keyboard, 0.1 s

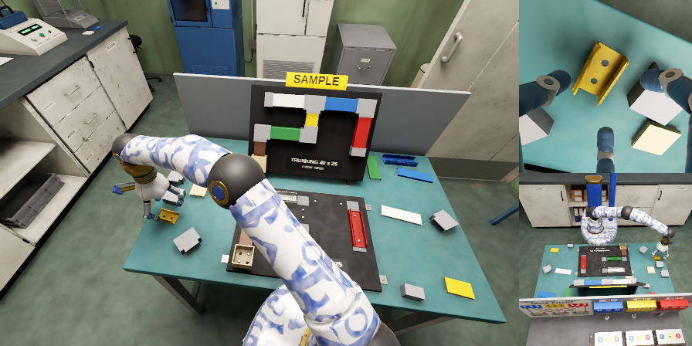R -305 633 408, 2 100 1, 27 -1 96, 71, tips 0 -43 146, 38 22 146, -38 22 147. Base. Camera 1553, 0 76 65, 100 0 0

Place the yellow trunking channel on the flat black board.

> f2
